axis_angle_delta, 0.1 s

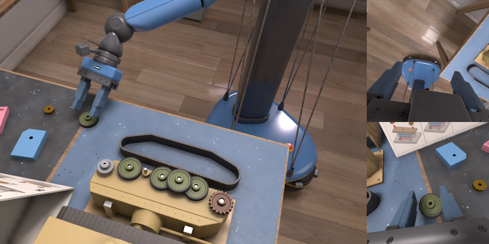R 329 -632 48, 70 -40 -58, -50 -87 0, 43. L 638 0 325, 0 0 -100, 0 -100 0, 94. Base. Camera 868 -438 684, -61 7 -79, 6 100 4

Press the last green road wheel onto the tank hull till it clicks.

right position: 0.1 0.0 0.1; rotation: -0.36 0.83 -0.43 0.1
left position: 0.0 0.0 0.0
base: 0.0 0.0 0.0
